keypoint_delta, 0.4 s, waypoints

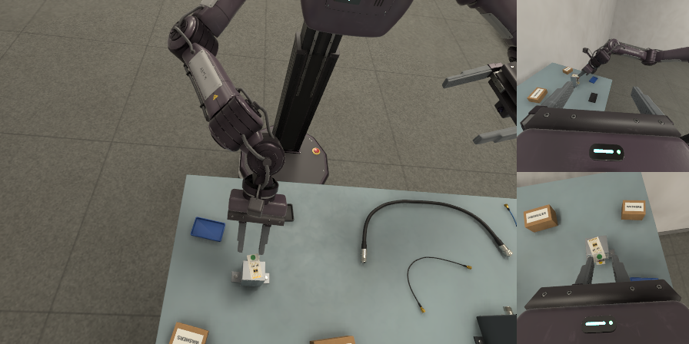R 46 575 148, -5 79 -61, -100 1 9, 33. L 399 315 331, -94 30 -15, -18 -9 98, 110. Camera 1542, 9 86 50, 99 -10 0

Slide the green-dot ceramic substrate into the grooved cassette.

R481511510539490504540490477 L500500500500500500500500500
